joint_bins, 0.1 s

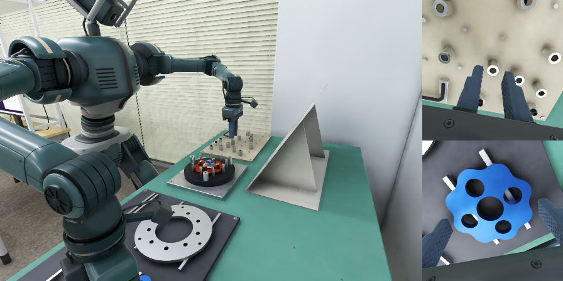R joints 83 52 -101 60 -86 74 -63, 543 -444 22, 0 0 -100, 94 -34 0, 108. L joints 84 58 -98 107 -97 79 50, 433 272 48, 0 0 -100, 0 -100 0, 25. Torso joints 372. Base. Camera 780 -574 363, -44 82 -35, 89 46 -3

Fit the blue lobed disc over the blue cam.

128 128 128 128 128 128 128 191 128 128 128 128 128 128 128 57 128 128 128 128
